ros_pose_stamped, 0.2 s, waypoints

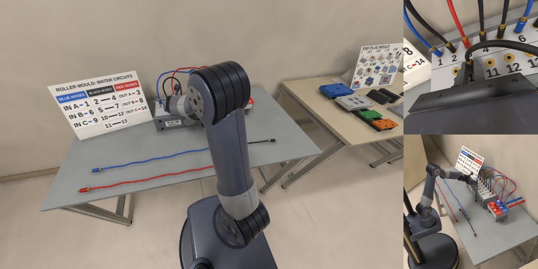R 652 163 931, 78 1 -63, 1 -100 0, 15. Base. Head -11 50. Camera 15 139 1425, 62 -13 -77, -20 -98 0
pose: {position: {x: 0.6516, y: 0.1631, z: 0.9313}, orientation: {x: -0.903, y: -0.005, z: -0.430, w: 0.002}}
gripper: {position: 0.0155}
base: {forward: 0.0000, left: 0.0000, turn_left: 0.000}
head: {pan: -0.199, tilt: 0.881}

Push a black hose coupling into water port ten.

pose: {position: {x: 0.6507, y: 0.1621, z: 0.9280}, orientation: {x: -0.907, y: -0.005, z: -0.421, w: 0.000}}
gripper: {position: 0.0060}
